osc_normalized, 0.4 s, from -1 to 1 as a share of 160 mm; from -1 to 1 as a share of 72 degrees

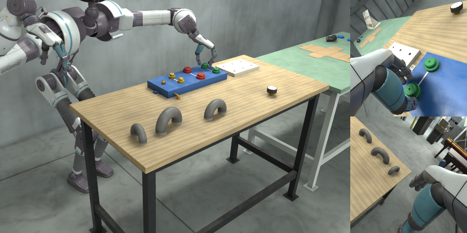R 460 -519 1129, 0 0 -100, 100 0 0, 119, tips 21 -14 152, 30 130 154, 6 130 155. L 677 380 926, -1 -1 -100, -71 -70 1, 44, tips 21 -25 153, 34 -89 155, 9 -90 155. Base. Camera 1589 -1395 1640, -47 74 -48, 84 54 2

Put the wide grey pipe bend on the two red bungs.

[0.000, 0.000, 0.000, 0.000, 0.000, 0.000, -1.00, 0.000, 0.000, 0.000, 0.000, 0.000, 0.000, 0.000, 0.000, 0.000, 0.085, -0.341, 0.205, 0.023, 0.018, -0.056, 0.09, -0.001, 0.015, -0.001, -0.006, -0.022, -0.006, 0.000, -0.023, -0.006, 0.000, 0.000, 0.000]
